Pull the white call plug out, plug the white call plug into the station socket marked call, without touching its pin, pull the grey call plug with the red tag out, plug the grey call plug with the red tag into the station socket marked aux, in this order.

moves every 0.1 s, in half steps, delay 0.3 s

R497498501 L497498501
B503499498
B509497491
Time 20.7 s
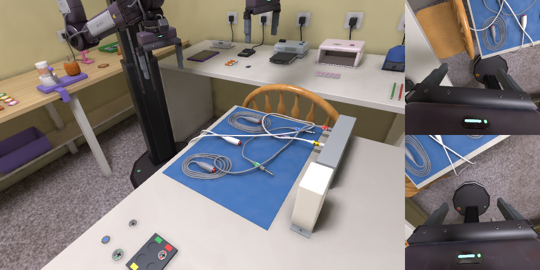C536 R463567431500600500415500448110e387539472 L548555463500600500415500448110e557458531

B518493483
B527489474
B535486467
B540483462
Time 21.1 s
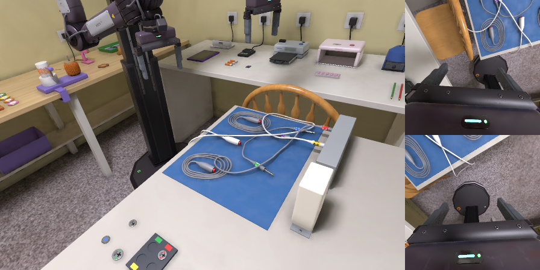C536 R462566429500600500414500449110e387539470 L548555460500600499414500449110e558458528

B544481458
B546481455
B547481454
B546481456
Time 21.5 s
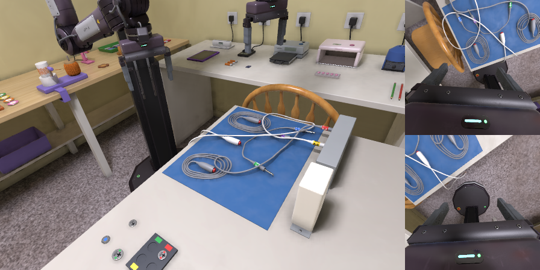C536 R454567403500600500408500460110e384539455 L542556423500600500408500461110e560458489

B543482459
B539484462
B533486468
B525490476
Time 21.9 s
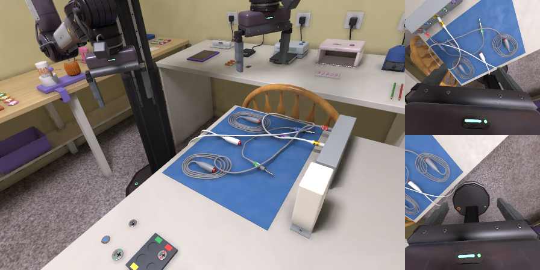C536 R441567379500600500404500473110e378539439 L531556387500600500404500473110e559458450

B517493484
B508497492
hold
hold
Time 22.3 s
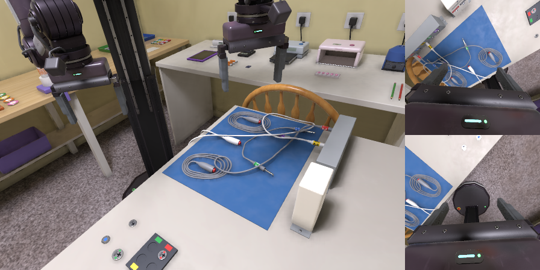C536 R432567365500600500402500481110e374539431 L522556366500600500402500481110e555458427

R499500502
hold
hold
hold
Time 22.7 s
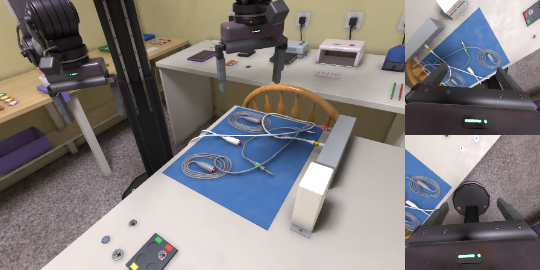C536 R432566366500600500402500481110e374539431 L522555367500600500402500481110e555458426

hold
hold
hold
L506506505496494498488
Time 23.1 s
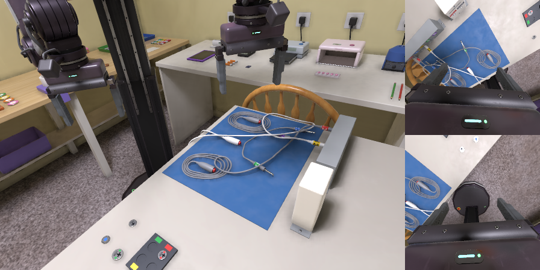C536 R431567365500600500402500481110e374539430 L522556365500600500402500481110e554458426

L514516507494486495475
L529530514490482493500
L544542519488480492468
L557552526487476491500
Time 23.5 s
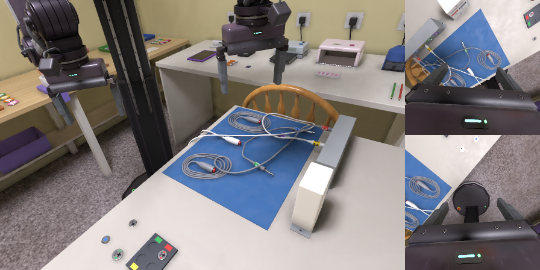C536 R431567365500600500402500481110e374539430 L523557366501600498402500478110e555458427

L562558528486474493485
L563562531485472490500
L564562529485472490487
L566562528485472490500
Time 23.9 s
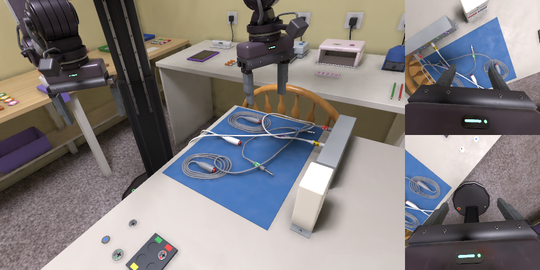C536 R432567365500600500402500481110e374539430 L536569371508599489409503459061e558464437

L565560530485472490488
L565560530485472490500e501522525
L565560530485474490497
L561558530485476490500
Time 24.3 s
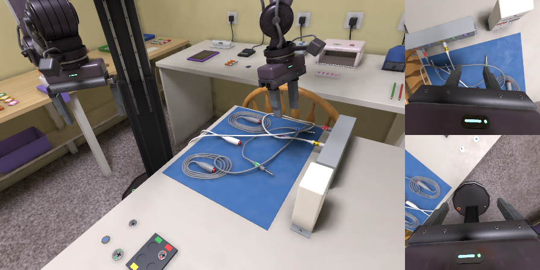C536 R432567365500600500402500481110e374539430 L551583377519596481420504440035e559468445

L557554526487478491500
L547546523490480493500
L538534519491484496500e496522498
L525522512493492496500
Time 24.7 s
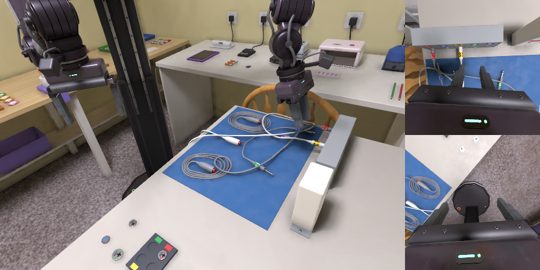C536 R432567365500600500402500481110e374539430 L566597384529593476433502425032e559473447

L514514512
L505504504498500499500
hold
hold
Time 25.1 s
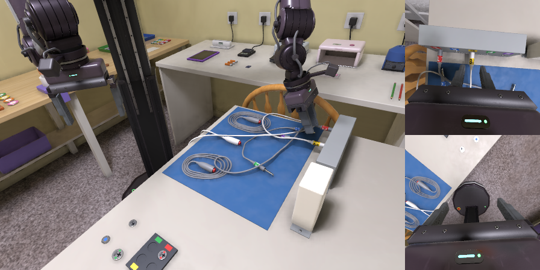C536 R432567365500600500402500481110e374539430 L572603386534591474439500421032e558476447

hold
hold
L495496502
hold
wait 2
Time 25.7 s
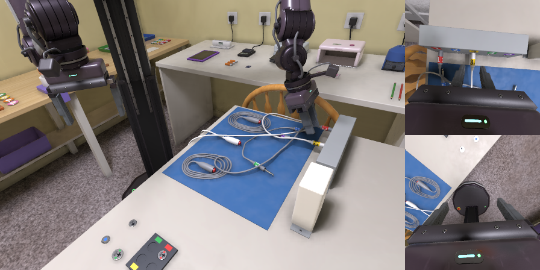C536 R431567365500600500402500481110e374539430 L572603386534591474439500421032e558476447

L501508498
L507522495
L513536491500498500500
L516546486
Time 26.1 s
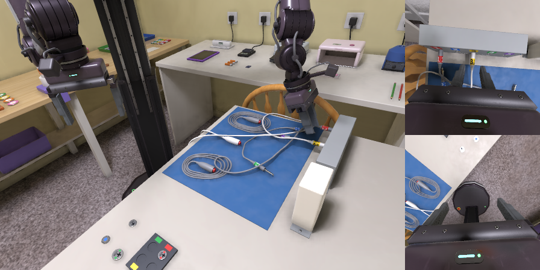C536 R431567365500600500402500481110e374539430 L572604386534591474439500421032e558476446

L515544487
L511534492
L506522496
L504512497
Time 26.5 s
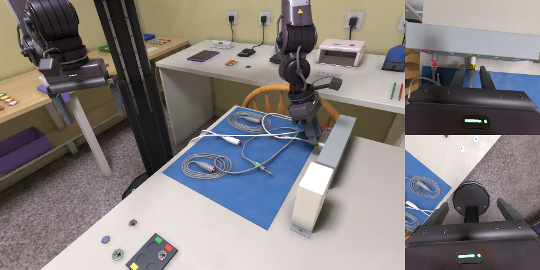C536 R432567365500600500402500481110e374539430 L576613383534591475440500420032e556483439

L500504500
hold
hold
L499498502500500500468
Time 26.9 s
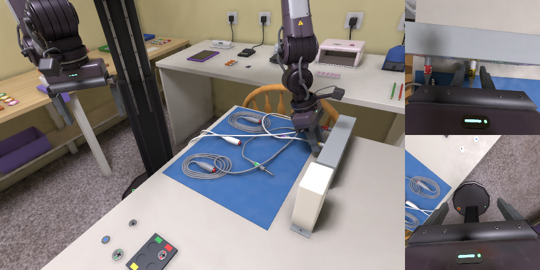C536 R432567365500600500402500481110e374539430 L577617382534591474440500420032e554486436

hold
hold
hold
hold
hold
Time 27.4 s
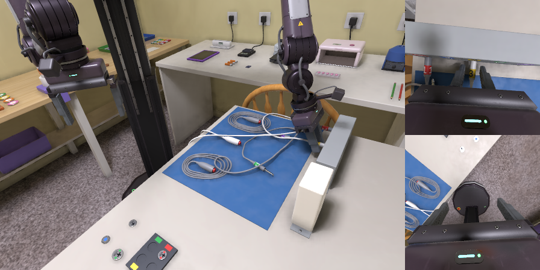C536 R432567365500600500402500481110e374539430 L577617382534591475440500420032e554486436

hold
hold
hold
L494496504
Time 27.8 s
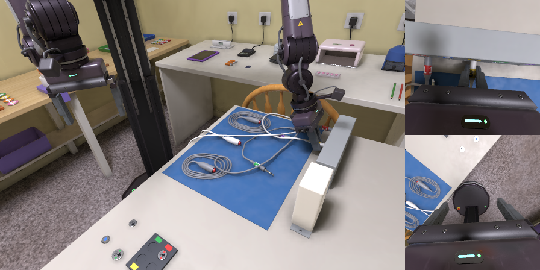C536 R432567365500600500402500481110e374539430 L577617382534591474440500420012e554486436

L487496509
L479496516
L469496523
L462496528
L455494532
L461482525
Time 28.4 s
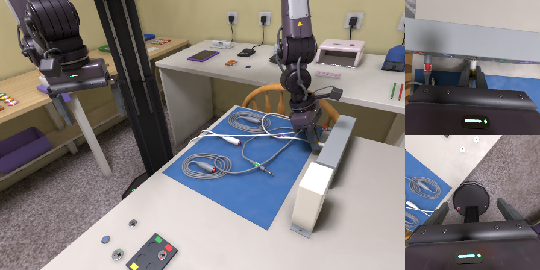C536 R432567365500600500402500481110e374539431 L576617383534590474440500420012e555486437

L466468515
L468448489
L465432463
L458434446
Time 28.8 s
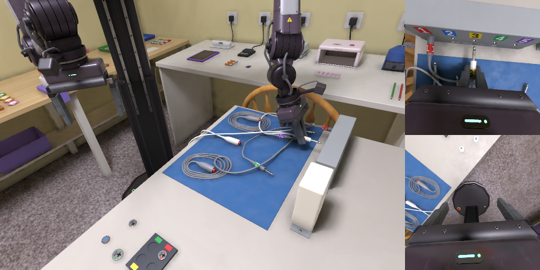C536 R431567366500600500402500481110e374539431 L568615389534591474440500420012e556484441

L447444436
L441460429
L440474423
L440490422e477522424
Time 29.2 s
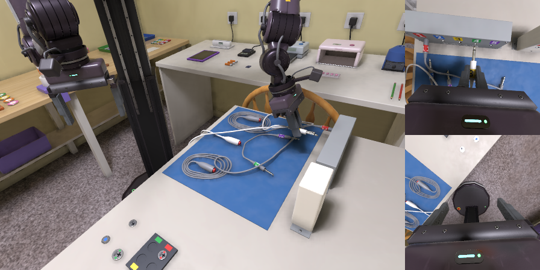C536 R432567365500600500402500481110e374539430 L558600378533591474440500420012e557479442

L440502422
L442518427
L448530439
L459540453
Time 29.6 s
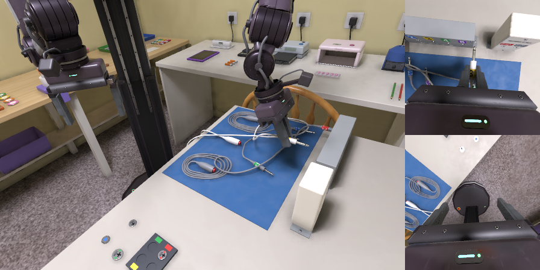C536 R431567365500600500402500481110e374539430 L546598363534591474440500420012e554482432

L471544468e462546468
L486540480
L499532488
L504518491
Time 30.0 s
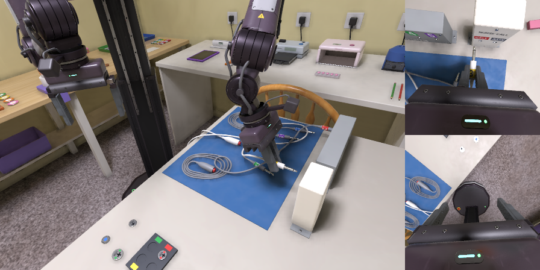C536 R431567365500600500402500481110e374539430 L536607349534591475440500420012e544492416

L507506495
L504498495
hold
hold
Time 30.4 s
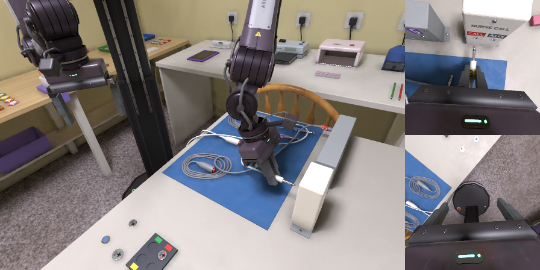C536 R432567365500600500402500481110e374539430 L537612347534591475440500420012e541496414

hold
hold
L504498497
L509498495
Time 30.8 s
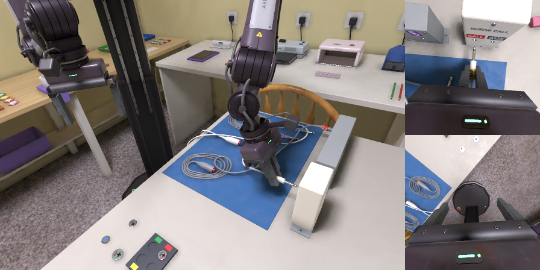C536 R431567365500600500402500481110e374539430 L537612347534591475440500420012e541496414

L511498492
L512498490
L513496491
L513496491
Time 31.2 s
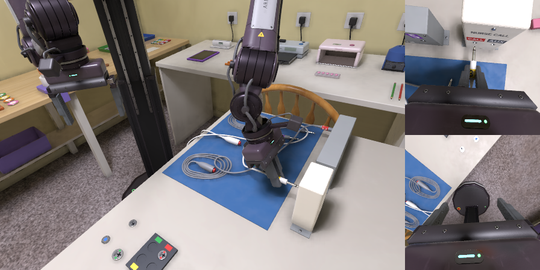C536 R432567365500600500402500481110e374539430 L539612345534591475440500420012e540496414

L517496488
L518498486
L521498484
L523498485
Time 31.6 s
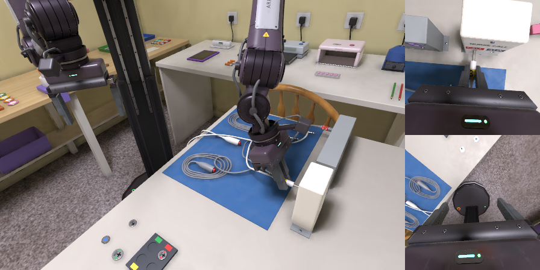C536 R431567365500600500402500481110e374539430 L542612343533591475440500420012e540496413

L528498480
L531498477
hold
L516496490
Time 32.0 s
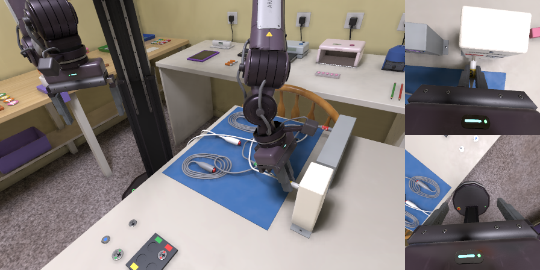C536 R431567366500600500402500481110e374539430 L545612341533591475439500420012e538497412

hold
hold
hold
L506496496
L497496501497498496521e501494498
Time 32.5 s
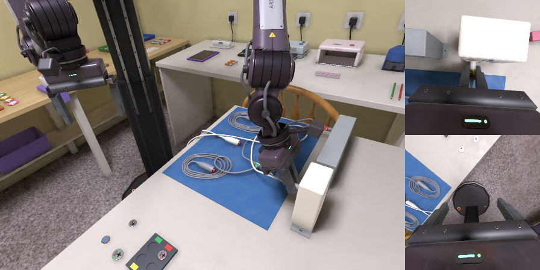C536 R431567366500600500402500481110e374539430 L545612340533591475439500420012e538497411

L496496503
L496496503498500499500
hold
hold
hold
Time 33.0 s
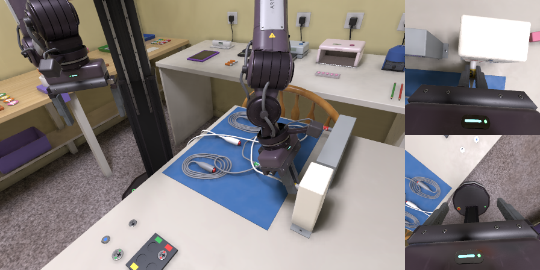C536 R432567365500600500402500481110e374539430 L545612340534591475440500420012e539496411

L498496504
L495488506
L489474508
L481452515
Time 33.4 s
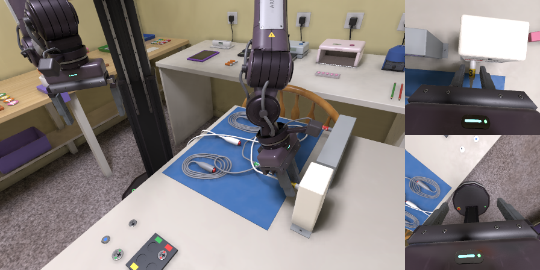C536 R431567365500600500402500481110e374539430 L545612340534591475440500420033e539496412

L480438526
L502448550
L529466572e542464554
L550486585
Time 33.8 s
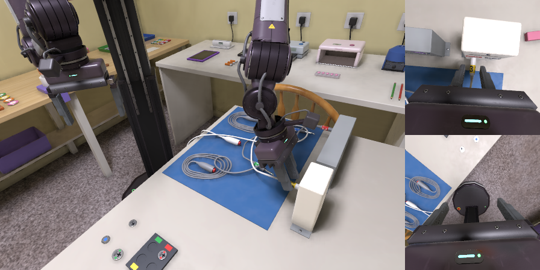C536 R432567365500600500402500481110e374539430 L543604343534591474440500420033e544491416

L559500585
L561508584
L559508585
L559506585
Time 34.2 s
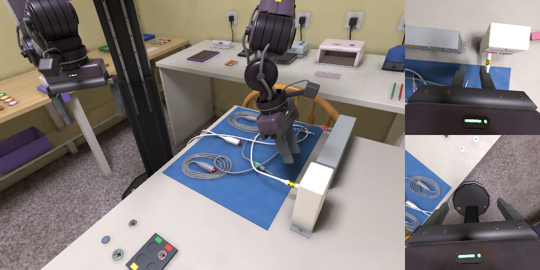C536 R432567365500600500402500481110e374539430 L550598358534591474440500420033e553484430

L560506585
L561506584
L560506583
L557506579
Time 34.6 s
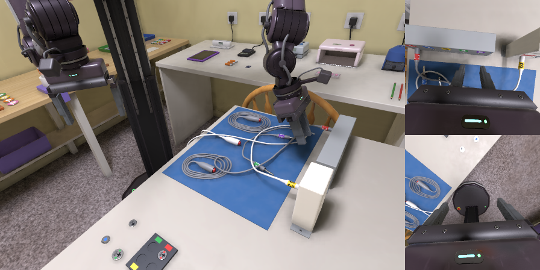C536 R432567365500600500402500481110e374539430 L564600377534591475440500420033e558479445

L554506576
L544504564
L535502551
L523500534
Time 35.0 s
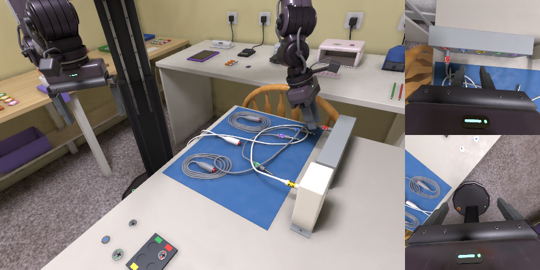C536 R432567365500600500402500481110e374539430 L576602392534591475440500420033e559475453

L514500522
L505500512
L500498504
hold
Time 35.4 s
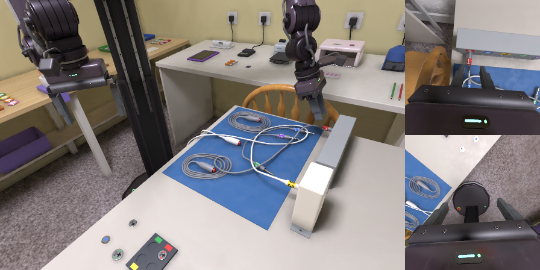C536 R432567365500600500402500481110e374539430 L585603404534591475440500420033e559473459

hold
L502508496
L505520494
L512536490e498528459
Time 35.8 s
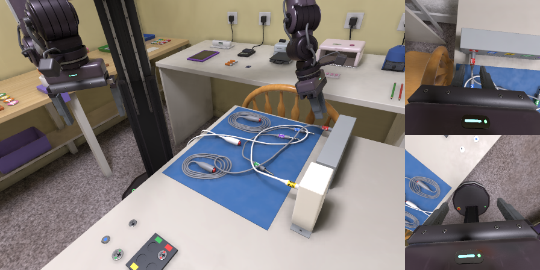C536 R432567365500600500402500481110e374539430 L586603405534591475440500420033e559473459

L517546488
L516540486
L510534494
L507522495
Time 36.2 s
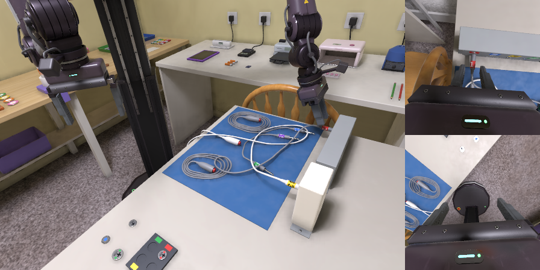C536 R431567365500600500402500481110e374539430 L588610403534591475440500420033e558476454

L503512499
hold
L499500502
L498498499500500500468
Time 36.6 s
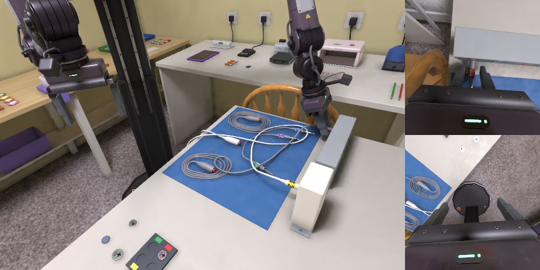C536 R432567365500600500402500481110e374539430 L591617401534591475440500420033e557484447

hold
L497498501
hold
hold
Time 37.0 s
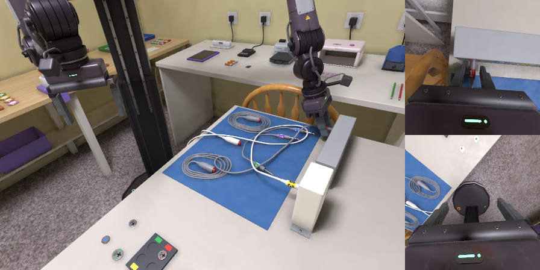C536 R432567365500600500402500481110e374539430 L591617400534591475440500420033e557484446

hold
hold
L493496505
L487496509
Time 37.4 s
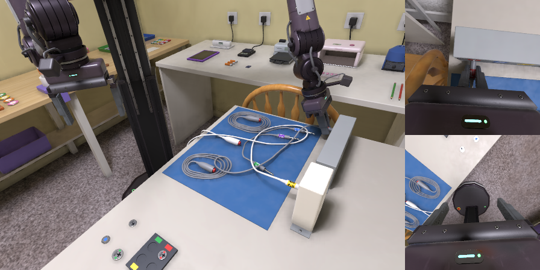C536 R432567365500600500402500481110e374539430 L591617401534591475440500420012e557484446

L479496516
L469496523
L459496529
L455492532
L461478525
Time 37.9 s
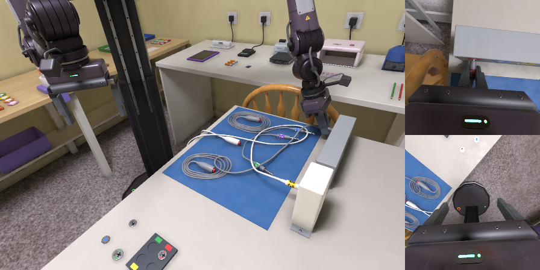C536 R432567365500600500402500481110e374539430 L591617401534591474440500420012e557483447

L469460518
L474432498
L477410480
L471404464
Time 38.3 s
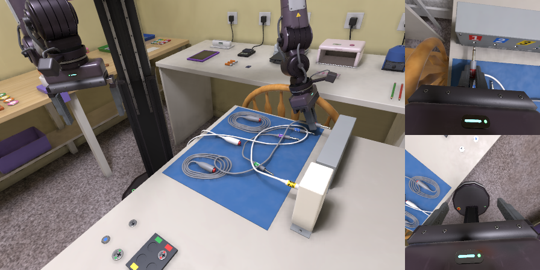C536 R431567366500600500402500481110e374539430 L582614407534591475440500420012e558478454

L462410455
L454418444
L449428435
L447442427
